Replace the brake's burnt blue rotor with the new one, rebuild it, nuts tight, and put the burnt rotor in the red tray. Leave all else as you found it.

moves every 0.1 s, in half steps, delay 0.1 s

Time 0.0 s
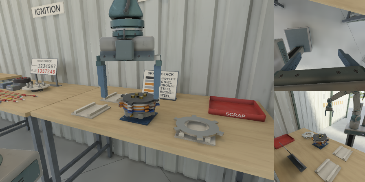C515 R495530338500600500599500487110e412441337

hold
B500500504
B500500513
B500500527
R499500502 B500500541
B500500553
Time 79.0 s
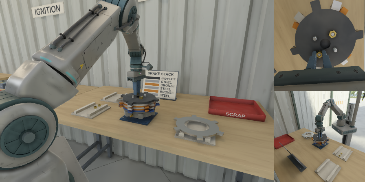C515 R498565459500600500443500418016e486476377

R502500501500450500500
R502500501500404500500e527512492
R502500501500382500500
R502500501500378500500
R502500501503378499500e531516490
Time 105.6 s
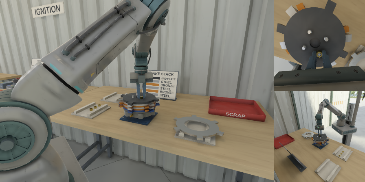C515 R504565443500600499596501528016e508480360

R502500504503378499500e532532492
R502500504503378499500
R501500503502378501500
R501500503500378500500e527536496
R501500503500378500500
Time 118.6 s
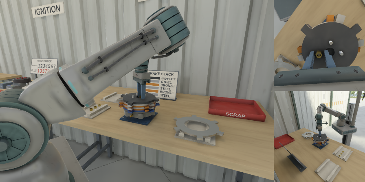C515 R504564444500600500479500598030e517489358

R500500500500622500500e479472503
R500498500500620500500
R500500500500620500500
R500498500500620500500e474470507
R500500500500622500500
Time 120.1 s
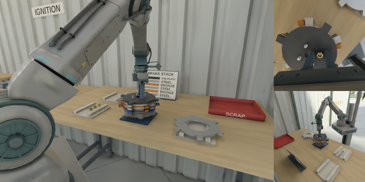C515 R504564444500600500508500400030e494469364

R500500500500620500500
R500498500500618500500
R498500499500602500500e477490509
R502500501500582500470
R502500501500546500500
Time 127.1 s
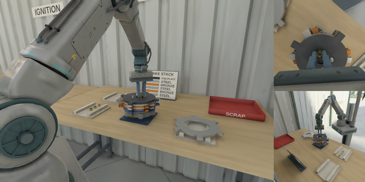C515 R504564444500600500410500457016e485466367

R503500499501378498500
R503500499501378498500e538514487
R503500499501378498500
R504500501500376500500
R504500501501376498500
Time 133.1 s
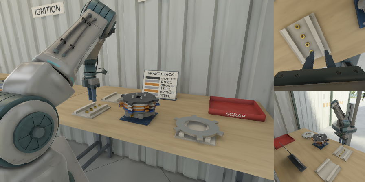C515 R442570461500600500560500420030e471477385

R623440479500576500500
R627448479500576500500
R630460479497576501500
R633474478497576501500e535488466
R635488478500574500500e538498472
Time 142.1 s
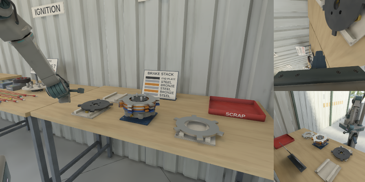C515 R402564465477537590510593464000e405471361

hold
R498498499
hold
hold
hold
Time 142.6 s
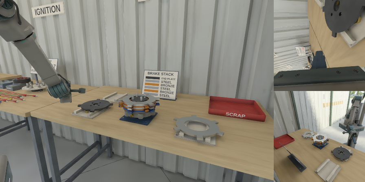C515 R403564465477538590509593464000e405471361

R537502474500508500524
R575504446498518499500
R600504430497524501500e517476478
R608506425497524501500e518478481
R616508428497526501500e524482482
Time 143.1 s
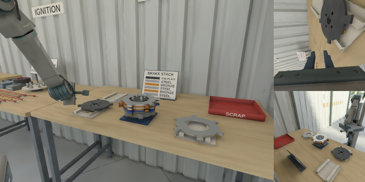C515 R416565456487538591506592462024e407468358

R622506430498528499500e529486486
R625506432498530499500e531490490
R624506437497530501500e533494493
R628508442497530501500e537498496
R628506449499530502500e540504498
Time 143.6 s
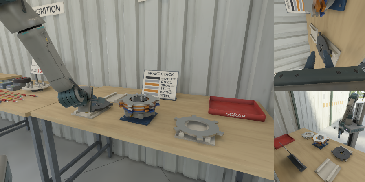C515 R452567436513541590494591460024e418464354

R631508453497530501500e540508501
R628506456497530501500e538510504
R613504465497526501500e535510505
R589504475498520499500e528510505
R549502487500512500500e515508503
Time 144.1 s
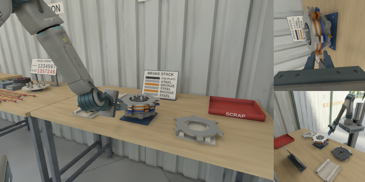C515 R484568425535542583483591461024e427466355

hold
hold
hold
R505502511
R511502519
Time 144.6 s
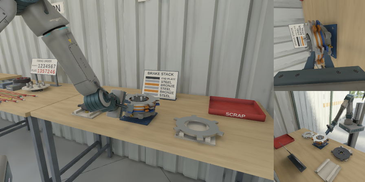C515 R488568424538542582482591462024e428467355

R510502521
R509500516
R505494511
R503492507
R504490505501500498500
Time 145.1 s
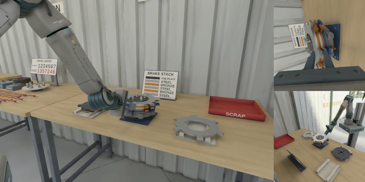C515 R490568428538543582482590461025e429468356

R506486506507500497496
R504484505513500494500
R504480505518500491500
R504484505514500493500
R499492504
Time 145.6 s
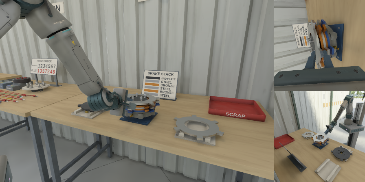C515 R491566429540534585486594469022e429469357

R499496502
hold
R502498501503500499497
R502494504513500494500e498518518
R504492508524500490500
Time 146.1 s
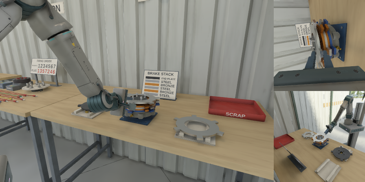C515 R491565429540532586486595472022e429471359

R504492512522500488500
R507490514518500491500
R509490518
R512492525
R513488531497500501500
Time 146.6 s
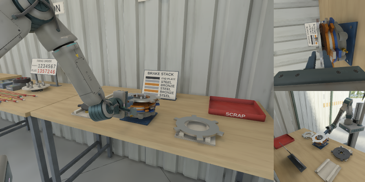C515 R493564433542516590493599486020e430477363

R517488536
R519490539
R521494541500500500500e501514510
R513496528
R506492513502500501480
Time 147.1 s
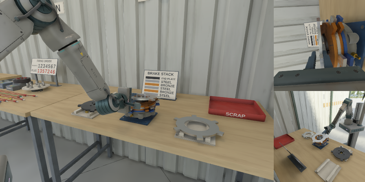C515 R497562441541518589493598484020e431478364

R502496504
hold
hold
R501490503505500496500
R498492499514500493500
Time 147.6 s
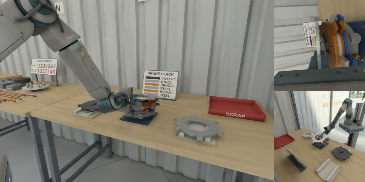C515 R497563442541519589492598483008e431478364

R499490494525500488500
R499480490529500486500
R498468489525502488500
R496462492517500492500
R496464495
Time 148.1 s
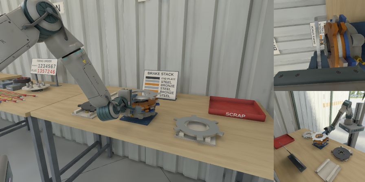C515 R497560440543503590499600498008e432482367

R498474499
R498482499
hold
R498490499508500496500
R501492498511500495500
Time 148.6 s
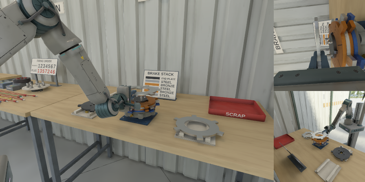C515 R496557440542502591499600498008e432480365

hold
hold
R499492497508500496500
hold
R488494499508494496500
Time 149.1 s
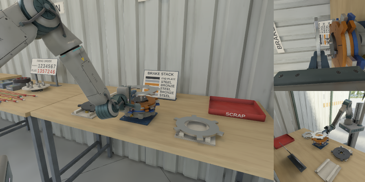C515 R496557440542499591500600500008e432481366

R464492500507482497500
R430494504507466497500e494496501
R396494512508448496500e495500504
R375496529508438496500e496510509
R367498548507434497500e493518514
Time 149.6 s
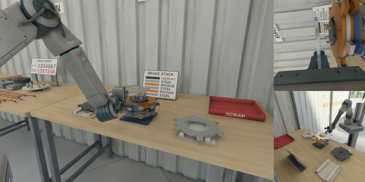C515 R479557442511499599501600501008e432481366

R376500563507438497500e490530522
R390506573508446498500e490542529
R417522567507460500500e497554534
R440542549506472502500e502562533
R465556527506484502500e507564529
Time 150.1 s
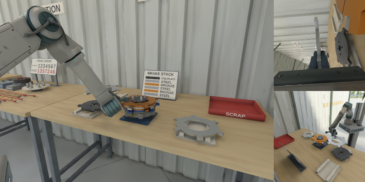C515 R450562459462501593502600500008e430492374

R486558510e512558522
R499542502e510540514
R500516500e506520506
Re504506501
hold
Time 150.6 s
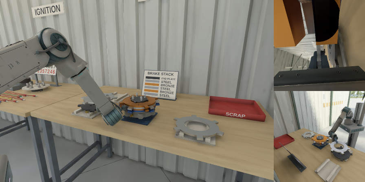C515 R447574461458501591503600500008e431501377

R498492499
R498502499502498501500
R499522502494500498500
R501530503491500499500
R501524503496500499500
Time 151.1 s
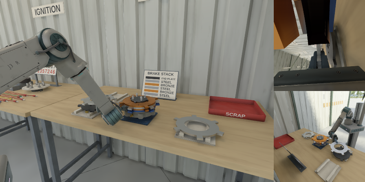C515 R447577461458506590504600495008e431501377

R502510501500500500500e492510504
R500500500e493506503
hold
R501496498503500502500
hold
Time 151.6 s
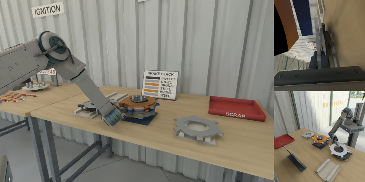C515 R447581462458511590506599490008e430503378

hold
R499494497501500503518
R499490497507500504540
R499490497511500505500
R504492498511500505515
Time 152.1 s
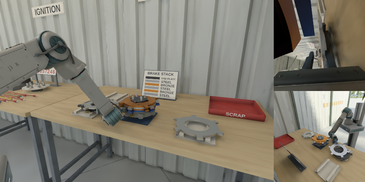C515 R447580462458508590503600493049e431504378

R501490498508500503500
R499494497505500503518
hold
R503500495
R511502473
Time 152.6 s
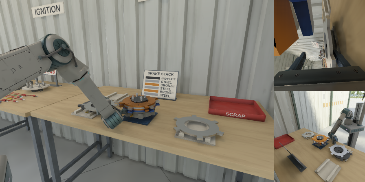C515 R447578462458501591500600499081e432505378

R524500446
R535500427e518488491
R538496422498500499500e517484490
R527478439489500495500
R522456457482500491500
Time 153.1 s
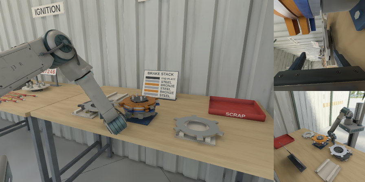C515 R455578446458504591501600497081e436499375

R531450461484500492500
R552458455489500495460e510456475
R573460445491502496460e522466474
R582458439489502495460e527466470
R593460437489502495483e533472469
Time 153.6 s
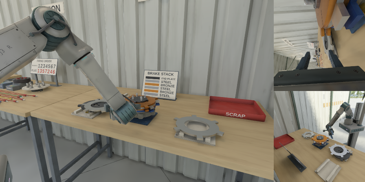C515 R468566434460518590507598484030e439486367

R598468443487504494500e537482474
R603482451484504494500e541496479
R606496460484504494500e546510485
R608522479483506493500e550534497
R605542498481506492500e550550505
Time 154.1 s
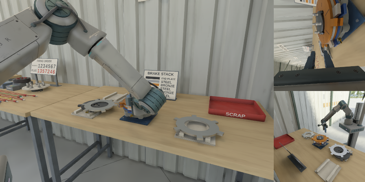C515 R496561420464532588512595471024e451487363

R582550511484506494500e542554509
R557544516489504495500
R528526512
R508510506
R500502500500502500500
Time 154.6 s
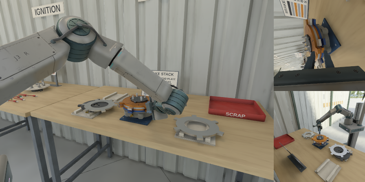C515 R511571423468542585515591460024e458496364

hold
R498498503
R496498514
R492498523
R490500522
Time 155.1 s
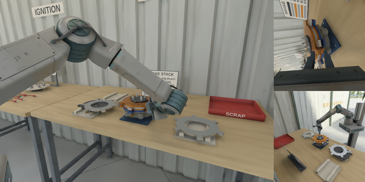C515 R511571425469542585514591460024e457496365

R493498517
R495496511
R498492506
R497490508502500501500
R496488507506500502496
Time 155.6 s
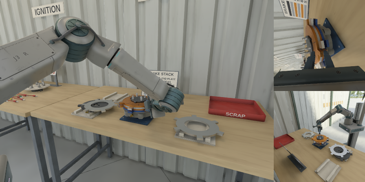C515 R510570428469543585514590460025e456496365

R497484505514500504500
R497480508520500506500
R498484506
hold
R497492505504500501500
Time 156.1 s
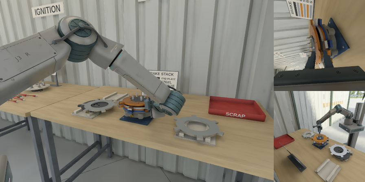C515 R510568428468534588512594468022e458496364

hold
hold
hold
R496492507517498507496
R494488508531498511500e525526495
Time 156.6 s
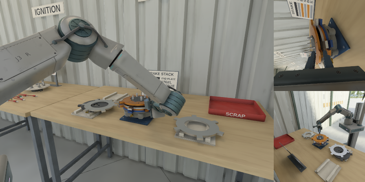C515 R510567428468533589511595469021e458496364

R496488509529500510500
R494488513522500507500
R493492517516500506500
R495496518512500503500
R493496522
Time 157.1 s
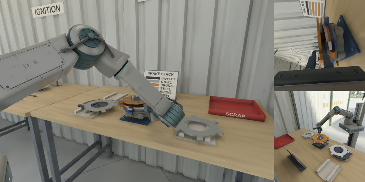C515 R509566431466512593504599489019e463501363

R490498525504500501500
R488498528
R487498530
R489496519
R493494510
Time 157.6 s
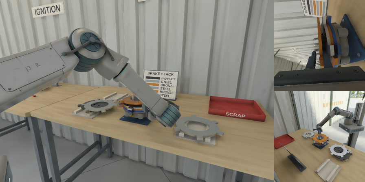C515 R507567437466509594503600491019e463503364

R497494505500500500481
hold
hold
hold
R497492501506500502500
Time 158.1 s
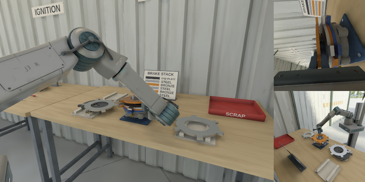C515 R506567438466511594503599489008e462503364

R497492501512498503500
R500492500518498505500
R501486498520500506500
R498476499520500506500
R498462499
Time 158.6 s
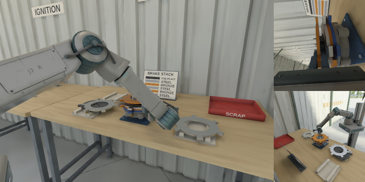C515 R506566438466502594501600498008e464505364

R499452497e495482497
R502446497506500502500
R498452499
R500468500
hold
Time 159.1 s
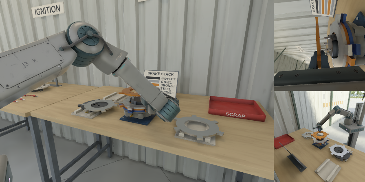C515 R506556438466501594501600499008e462499363

hold
hold
R499492497508500503500
R498492499509500504500
R490494501509504504500
R474494502508510503500
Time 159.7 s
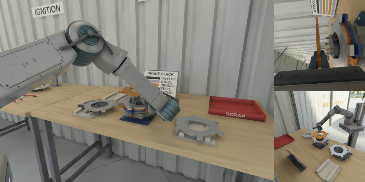C515 R506557438467500594500600500008e462498363

R447492508508518503500
R421490514508528503500e425444515
R400494517506536502500e406438514
R390494517506540502500e397440510
R388494519508542503500
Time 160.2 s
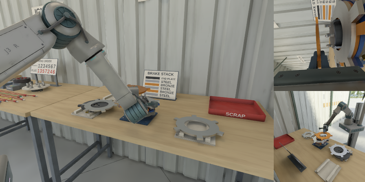C515 R485557441498500600499600500008e441484365

R389494522507542500500
R388494523507542500500e396470505
R390494525507542500500e393480505
R392492528507542500500e393494505
R394494532507542500500
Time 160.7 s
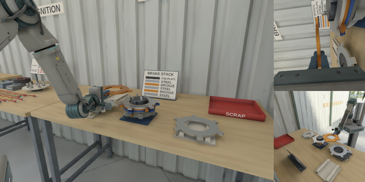C515 R456558447540501591499600500008e412476365

R392492536508542498500
R394492540507542497500
R397498542507540497500
R406506540508538496500
R421524531505530496500
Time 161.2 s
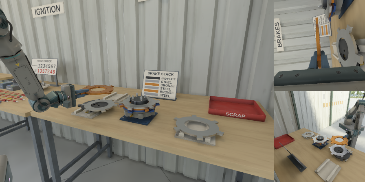C515 R429559457574501567498600501008e390485369

R444540523504520498500
R471548512505510496500e469568525
R489550505503504495500
R497534501
R501512498
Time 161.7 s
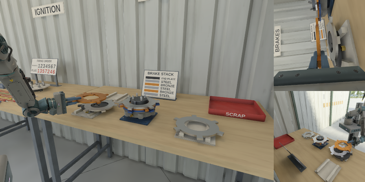C515 R420573460581503559497600500008e384500374

hold
hold
R498492499506500492500
R498492499504500491500
hold
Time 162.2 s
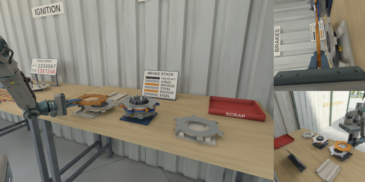C515 R420573460581501559498600500008e384501375

R501492498504500493500
R501502498503500495500
R502520501499500502500
R503528502497500505500
R503522502498500503500
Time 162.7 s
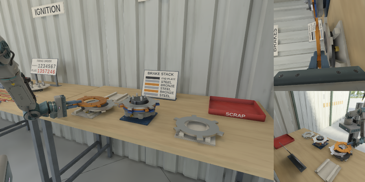C515 R420578461581507559494600496008e385502375

R503510499501500498500
hold
R499496497502500497500
hold
R499496497
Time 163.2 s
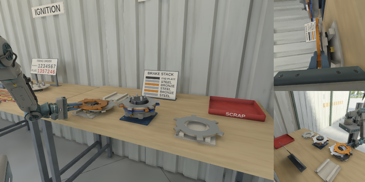C515 R421580461580508559493600495008e386503376

R499498497500500500513
R501496498501500498500
R499496497503500495518
R498494499506500492500
R498492499504500493509
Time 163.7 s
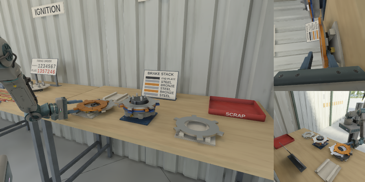C515 R421579461581504559497600497039e385505376

R500494500502500497500
R501498498501500498513
hold
hold
R500500500
R487500491
